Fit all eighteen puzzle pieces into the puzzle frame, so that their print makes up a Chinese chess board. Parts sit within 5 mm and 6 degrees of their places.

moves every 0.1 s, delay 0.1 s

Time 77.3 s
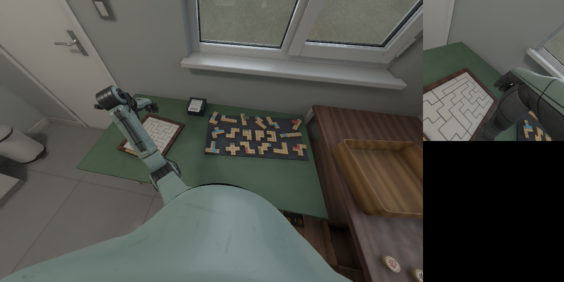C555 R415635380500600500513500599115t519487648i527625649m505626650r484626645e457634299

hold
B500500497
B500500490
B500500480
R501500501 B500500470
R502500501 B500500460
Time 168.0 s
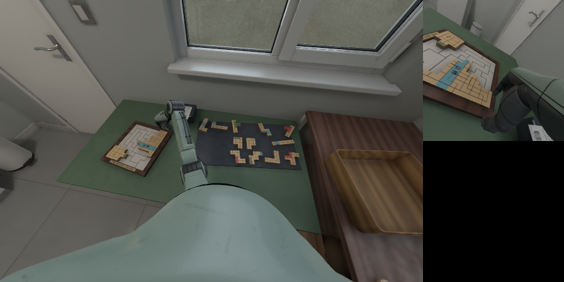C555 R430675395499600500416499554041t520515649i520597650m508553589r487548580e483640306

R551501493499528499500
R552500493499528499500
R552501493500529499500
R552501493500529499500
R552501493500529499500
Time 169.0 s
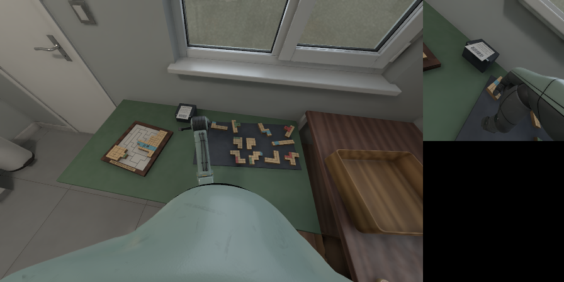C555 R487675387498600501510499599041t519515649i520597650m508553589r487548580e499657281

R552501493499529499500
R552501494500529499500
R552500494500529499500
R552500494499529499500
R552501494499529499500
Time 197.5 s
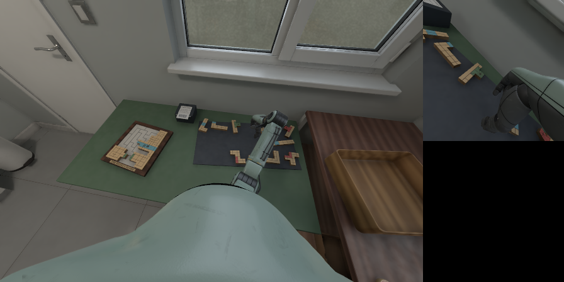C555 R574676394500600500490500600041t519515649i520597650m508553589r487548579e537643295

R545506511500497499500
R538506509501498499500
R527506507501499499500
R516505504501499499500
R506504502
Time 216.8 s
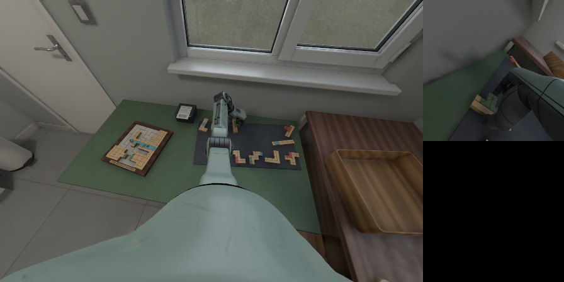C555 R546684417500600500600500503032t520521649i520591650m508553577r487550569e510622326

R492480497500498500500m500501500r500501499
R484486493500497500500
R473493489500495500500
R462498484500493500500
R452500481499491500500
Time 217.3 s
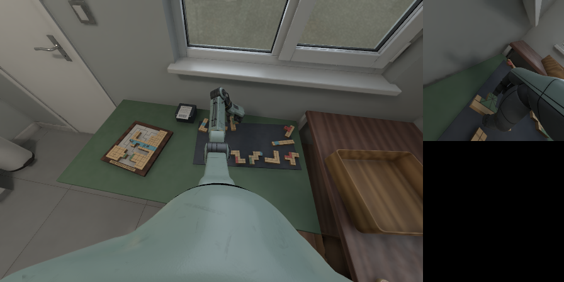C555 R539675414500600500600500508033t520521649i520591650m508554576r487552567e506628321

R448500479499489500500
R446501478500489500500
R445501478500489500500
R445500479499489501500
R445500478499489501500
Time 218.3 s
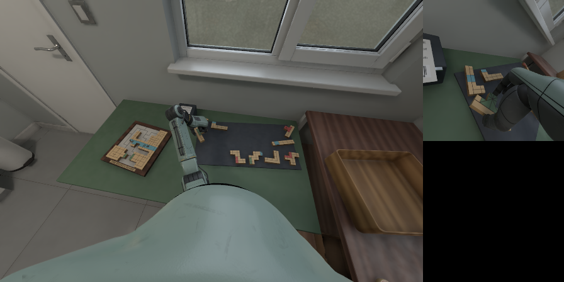C555 R481675390501600500588499547033t520521649i520591650m508554576r487552567e484647296

R445500478499489500500
R445500478499489501500
R446500479499489501500
R446500479500489501500
R445500478500489501500
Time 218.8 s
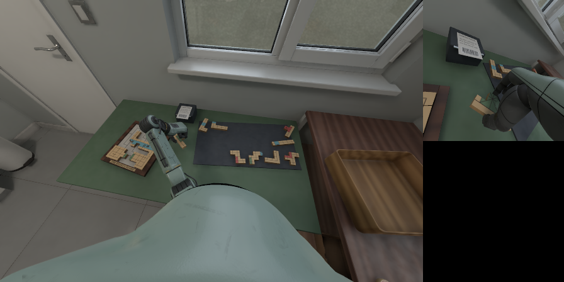C555 R451675378501600500577499564033t520521649i520591650m508554576r487552567e474649288

R445500478499489500500
R445500479499489500500
R446500479500489501500
R446500478500489501500
R446500478500489501500
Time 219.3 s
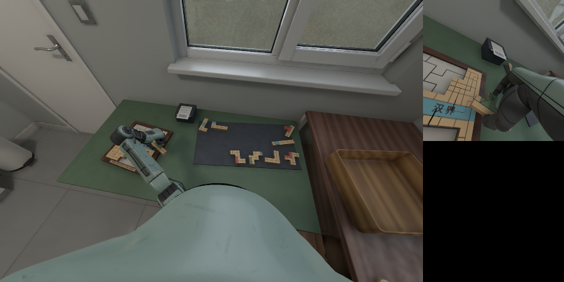C555 R420675366501600500562499579033t520521649i520591650m508554576r487552567e463647282

R446501478500489501500
R446502478500489501500
R447503479500489501500
R453504481500491501500
R460504484500492501500
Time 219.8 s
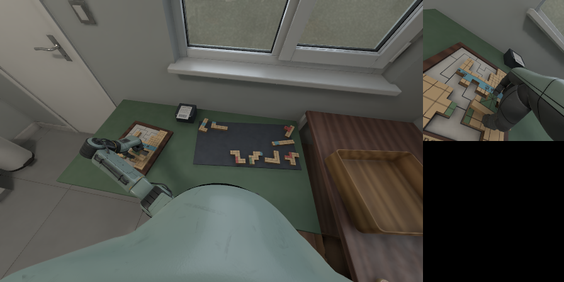C555 R390677353501600501544499590033t520521649i520590650m508554576r487552567e450641278

R472504489499494501500
R482503493499496501500
R492503496
hold
hold
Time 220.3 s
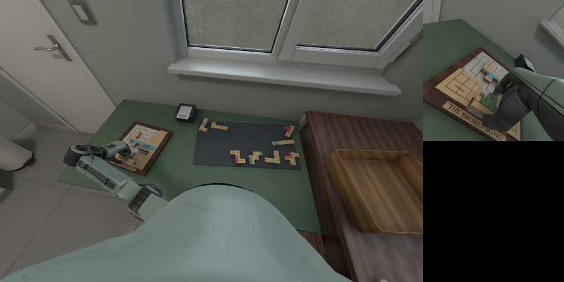C555 R376679347501600500535500594033t520521649i520590650m508554576r487552567e443637276

R500500501
R500500501
hold
hold
hold
R500503500500499500500
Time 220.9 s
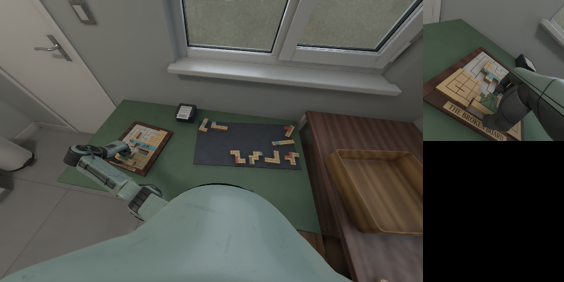C555 R376679348500600500535500594033t520521649i520590650m508554576r487552567e443637277

R500505500
R500506500
R500505500
R500504500
R500504500500499500500
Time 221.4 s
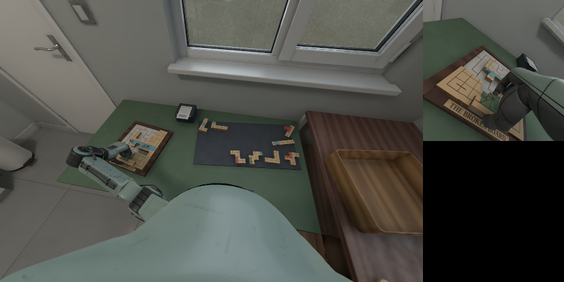C555 R376682348500600500534500594033t520521649i520590650m508554576r487552567e444638276

R500504500
R501504500
R500503500
R500503500
hold
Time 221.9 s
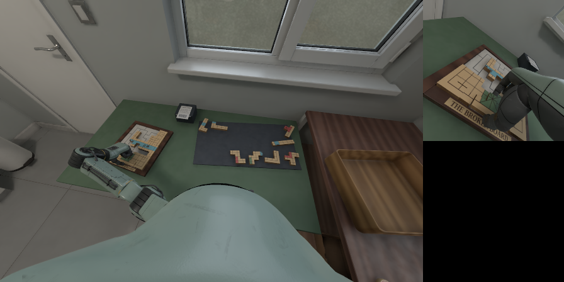C555 R376684348500600500533500594033t520521649i520590650m508554576r487552567e444638276

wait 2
Rt501512498i501489498
Rt499500500i500499500
Rt500499500i500501500
hold
Rt500499500i500501500
hold
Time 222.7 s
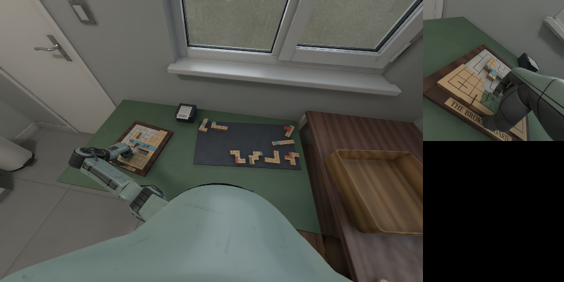C555 R376684348500600500533500594036t519519649i520593650m508554576r487552567e444638276

Rt500495500i500504500m500500501r500500501
Rt500495500i500505500m500499506r500498505
Rm500498509r500497508
Rt500499500i500501500m500498509r500497508
Rt500501500m500500507r500499507
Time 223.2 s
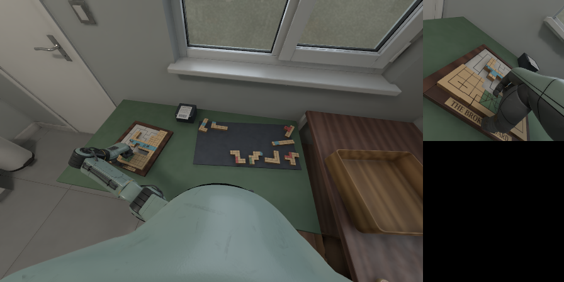C555 R376684348500600500533500594042t519514649i520598650m508553582r487549572e444638276

hold
Rm500501503
Rr500500501
R500497500m500500501r500500501
R500493500
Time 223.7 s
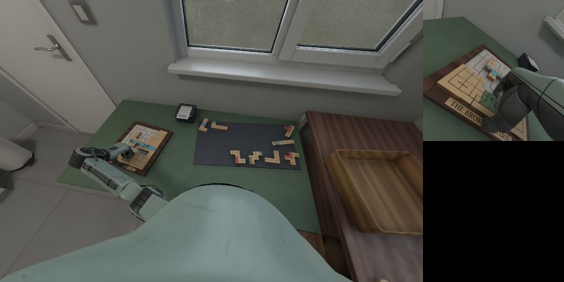C555 R376684348500600500533500594041t519515649i520597650m508553589r487548579e444638276

R500488500
R501484500
R503483500
R508486500
R518492501500499500500
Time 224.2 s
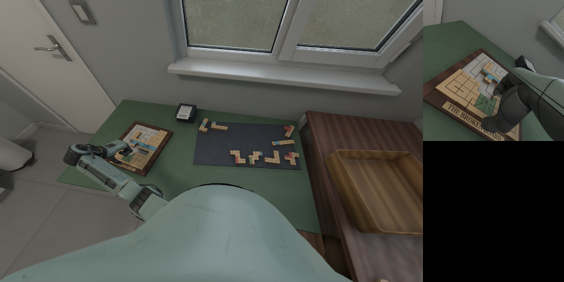C555 R377677348500600500533500594041t519515649i520597650m508553590r487548580e444638277

R530497501500498500500
R542500501500498500500
R551500502500498500500
R557501502499498500500
R559501502499498499500
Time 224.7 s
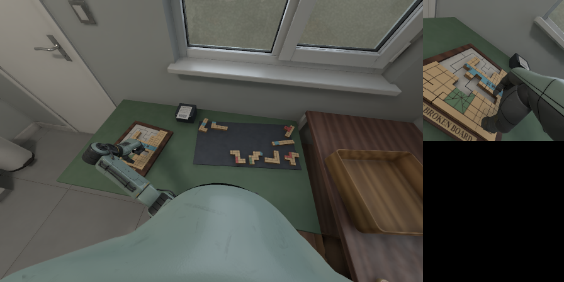C555 R398675349499600500530500595041t519515649i520597650m508553590r487548580e457648274

R559500502500497499500
R559500502500497499500
R558501502500498499500
R558501503500498499500
R559500502500497500500
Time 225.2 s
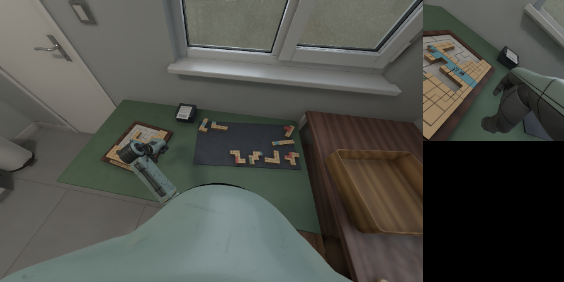C555 R431675350500600500525500597041t519515649i520597650m508553590r487548580e479658267

R559500502
R559500502500498499500
R558500502500497499500
R558500502500497499500
R559500502500498499500
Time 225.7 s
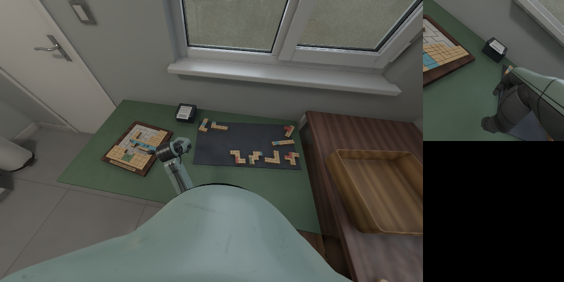C555 R463675351499600500519500598041t519515649i520597650m508553590r487548580e496663257

R558500502501498499500
R557501502500498499500
R555501502500498499500
R554500503500498499500
R553500502500498499500
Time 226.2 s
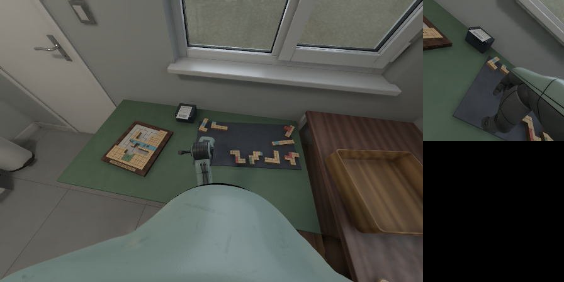C555 R495675352499600500515500599041t519515649i520597650m508553590r487548580e503664250

R553500502500498499500
R553500502500498499500
R554500502500498500500
R555500502501498500500
R557500502501498499500
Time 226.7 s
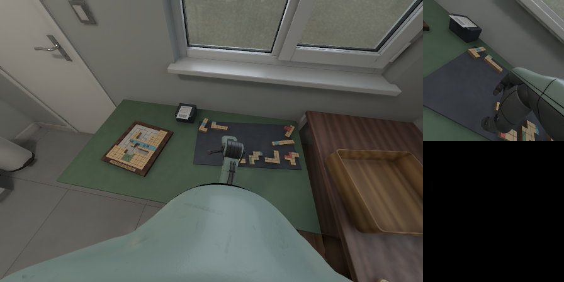C555 R525675353499600500510500599041t519515649i520597650m508553590r487548580e506664252

R558502502500498499500
R559504502500498499500
R558505502500498499500
R552506502500498499500
R544507502500498499500
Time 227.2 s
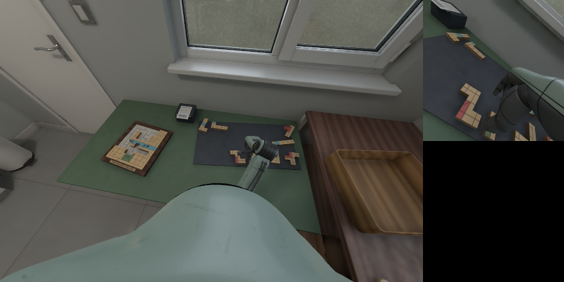C555 R557677354499600500506500600041t519515649i520597650m508553590r487548580e516662261

R532507501
R520506500500499499500
R509504500
R503502500
hold
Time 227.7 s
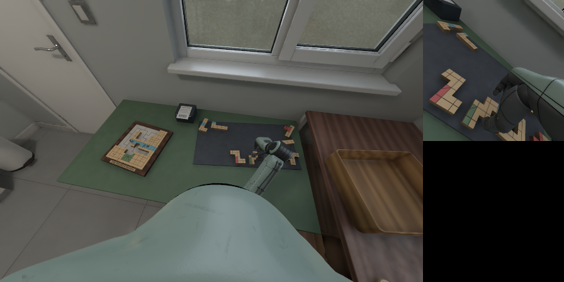C555 R570680355500600500503500600041t519515649i520597650m508553590r487548580e523660265

R500501500
hold
hold
R499503500
R499507500
R500511500
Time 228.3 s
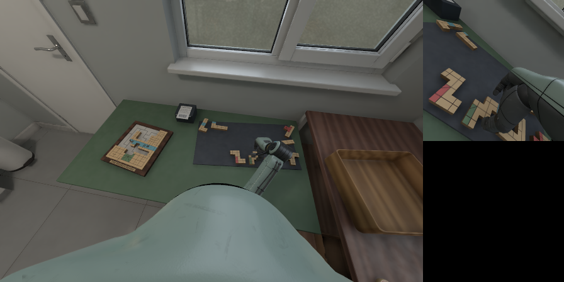C555 R569681355500600500503500600041t519515649i520597650m508553590r487548580e523660265

R500512500
R500509500
R500505500
R500502500
hold
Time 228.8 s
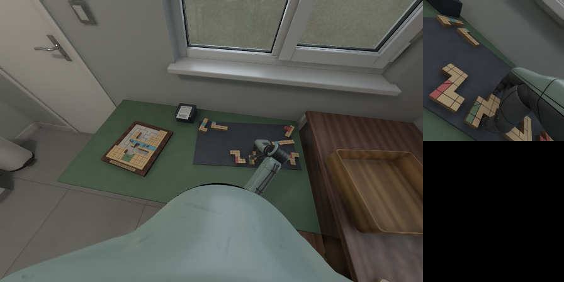C555 R569686355500600500503500600041t519515649i520597650m508553590r487548580e521660264

hold
Rt500502500i500498500
Rt500505500i500495500
hold
Rt500504500i500495500
Rt500504500i500495500
hold
Rt501512498i501488498m500500497r500500497
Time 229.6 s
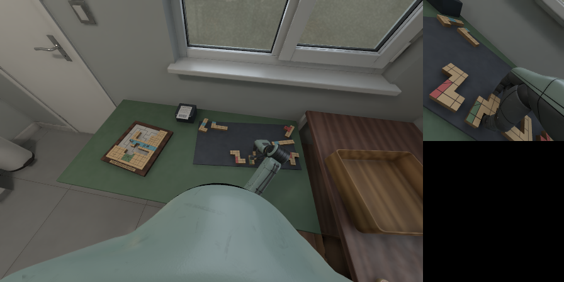C555 R569686355500600500503500600034t519519649i519592650m508553589r487548580e521660263

Rt502520496i503481496m500499496r500500496
Rt502522496i503479496
Rt502523496i503478496m500500496r500500497
Rm500500496r500500497
Rm500500496r500500497
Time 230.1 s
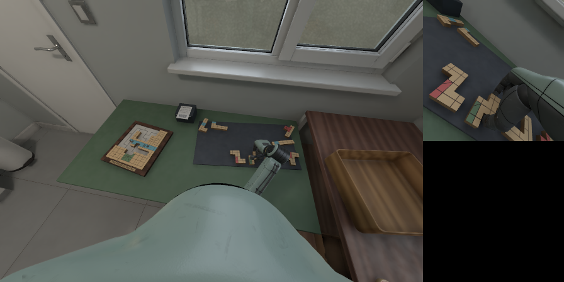C555 R569686355500600500503500600032t520521649i520590650m508552584r487549575e521660263

Rm500500496r500500497
R500499500m500500496r500501497
R500495500
R500489500m500501497r500501497
R500481500
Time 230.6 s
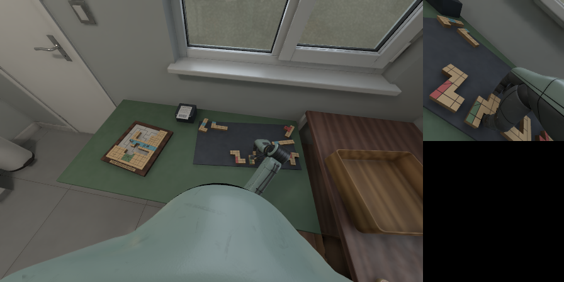C555 R569685355500600500503500600032t520521649i520590650m508552578r487549571e521660264

R498477500
R491480501499499500500m500501499r500502498
R483486501499497500500
R470493502500494500500
R457498503500492501500
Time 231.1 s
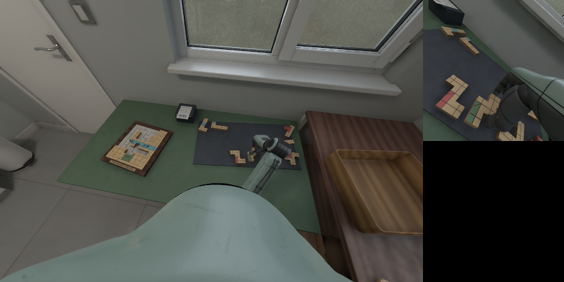C555 R564675355501600500500500600033t520521649i520590650m508554576r487552567e522660266

R448500504500490501500
R443500504500489500500
R441500504500489500500
R440500504500489501500
R441500504500489501500
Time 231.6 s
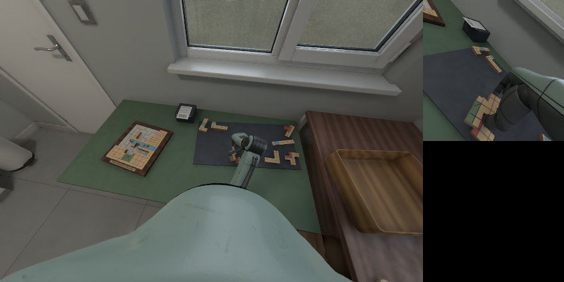C555 R531675357501600500479500598033t520521649i520590650m508554576r487552567e512662261

R441500505500489501500
R441500505500490501500
R440500504500489501500
R440500504501489502500
R441500505501489502500
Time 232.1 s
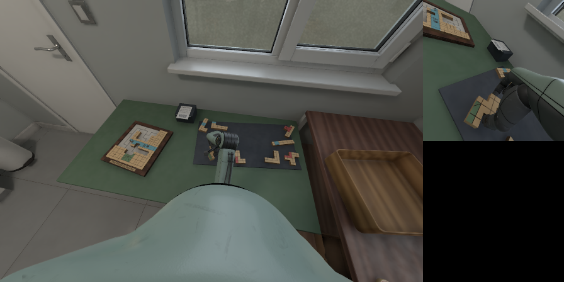C555 R501675359501600500461501592033t520521649i520590650m508554576r487552567e507662261

R441500505500489501500
R440499505500489501500
R440500505500489501500
R441500505500489501500
R441500505501489501500
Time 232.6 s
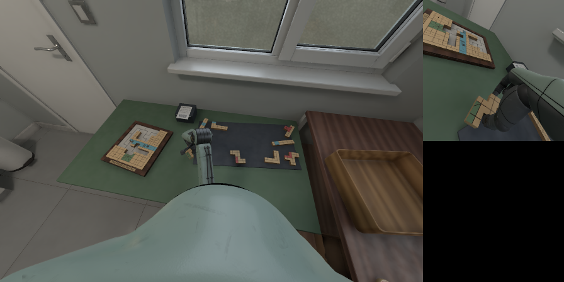C555 R468675362501600500443501582033t520521649i520590650m508554576r487552567e501661266

R440499505501489502500
R440499505500489502500
R440499506500490501500
R440500505500490501500
R441500505500489501500
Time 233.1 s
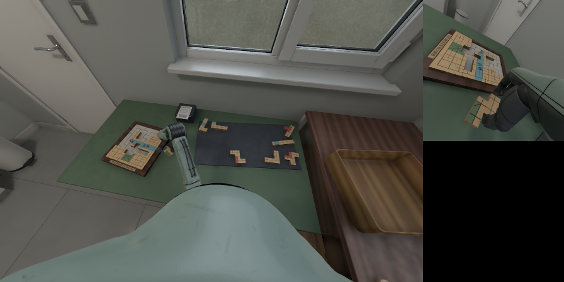C555 R435675364501600500427501569033t520521649i520590650m508554576r487552567e491658275

R441499505501489501500
R440499506501489502500
R440500506500489502500
R440500505500489501500
R440501505501490501500
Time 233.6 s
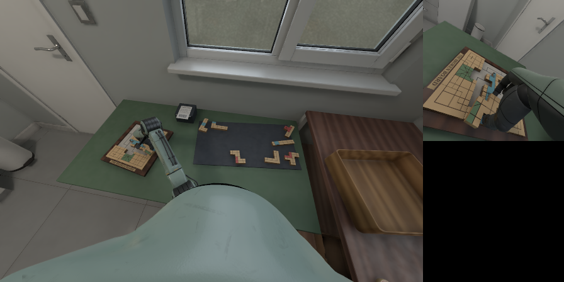C555 R402676366500600499414500552033t520521649i520590650m508554576r487552567e476650287

R442503505501490501500
R448504505501490501500
R456503505501492502500
R468503504500495502500
R480503503500497501500
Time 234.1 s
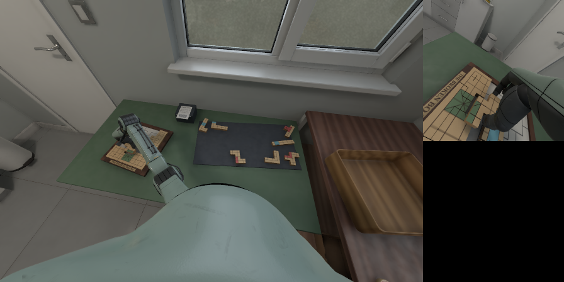C555 R374678368500600500407500536033t520521649i520590650m508554576r487552567e460637296

R491502502501498501500
R498501501
hold
hold
hold
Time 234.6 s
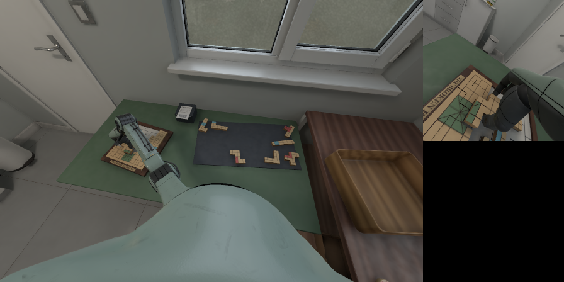C555 R370679369499600500406499534033t520521649i520590650m508554576r487552567e457634298

R500503500
R500507500
R500507500
R500506500t503523496
R500505500
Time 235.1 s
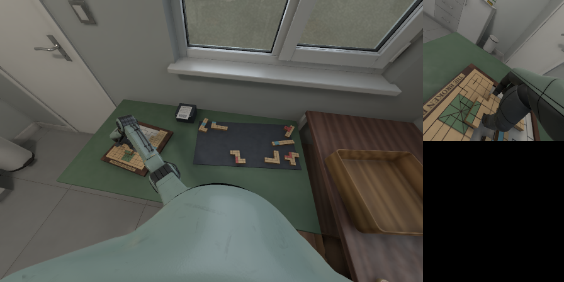C555 R370681369499600500406499534033t520521649i520590650m508554576r487552567e457634298

R500505500501501500500
R500505500
R500505500500500500500
R500505500
R500504500
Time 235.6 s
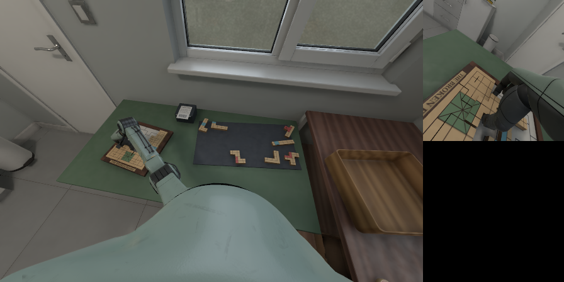C555 R370684369499600501406499534033t520521649i520591650m508554576r487552567e457634298

hold
hold
hold
R501500500t501512498i501489498
Rt501500500i500499500
Rt500499500i500501500
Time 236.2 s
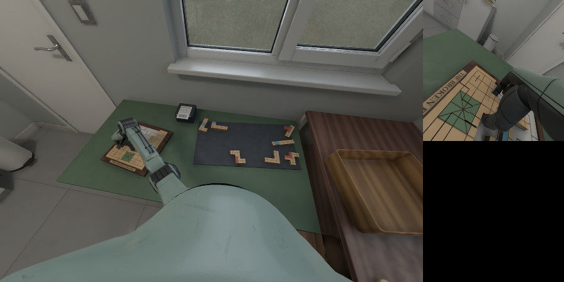C555 R370685369499600501406499534033t520521649i520591650m508554576r487552567e457635298

hold
Rt500499500i500501500
hold
Rt500495500i500504500m500500501r500500501
Rt499496500i500505500m500499506r500498506
Rt499497500i500503500m500498509r500497508
Rt499500500m500498509r500497508
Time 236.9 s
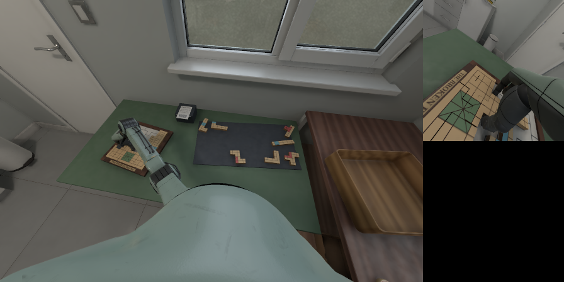C555 R371685369499600501406499534041t520515649i520596650m508554578r487551569e457635298

Rm500500507r500499506
Rr500500504
Rm500501503r500500503
hold
R500497500
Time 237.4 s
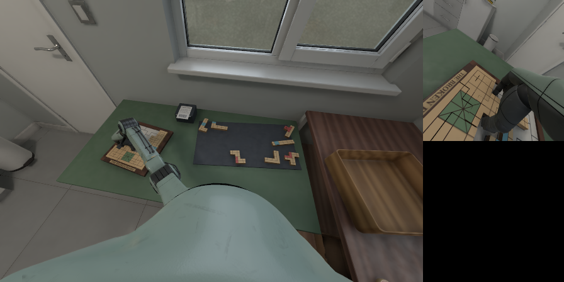C555 R371685369499600501406499534041t519515649i520597650m508553589r487548579e457635298

R500492500
R500486500
R500481500
R504480501
R511484504501500499500
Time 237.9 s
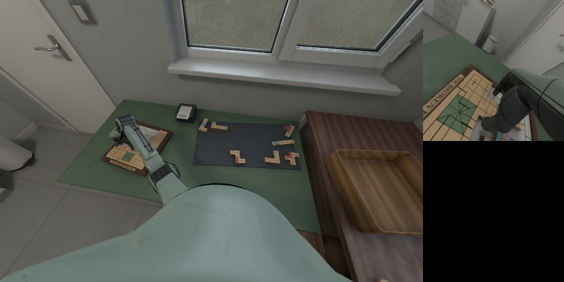C555 R371678369499600501406499534041t519515649i520597650m508553590r487548580e457634298

R522490509
R534496513502500499500
R545499517503500498500
R553500520504501498500
R556500522505501498500
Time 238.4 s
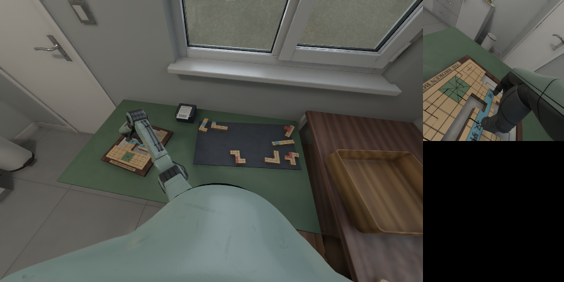C555 R391674377501600507406499535041t519515649i520597650m508553590r487548580e467640298

R558501522504500498500
R558500523504500498500
R557500523504500497500
R557501522504500497500
R557500522505500497500
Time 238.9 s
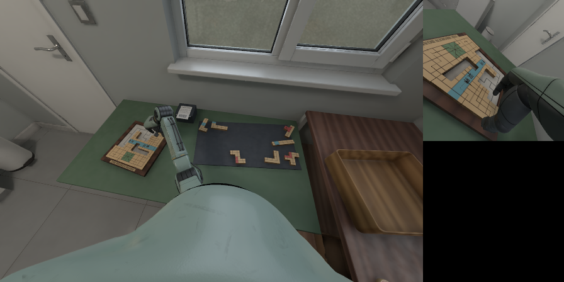C555 R420675388504599514406499535041t519515649i520597650m508553590r487548580e479644299

R558500522505500498500
R558500522504501498500
R557501522504501497500
R557501523505500497500
R557502523505500498500
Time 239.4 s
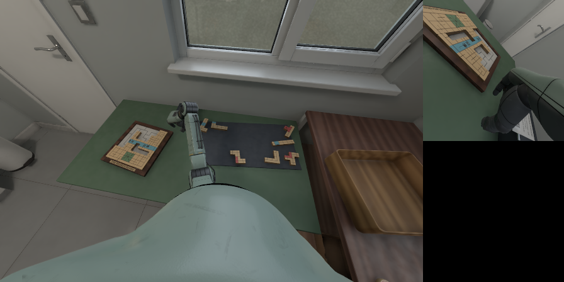C555 R452675401508597523406500535041t519515649i520597650m508553590r487548580e492645301

R557503522505501498500
R554504520504501498500
R547504518504500498500
R537504514503500498500
R524503509502500498500
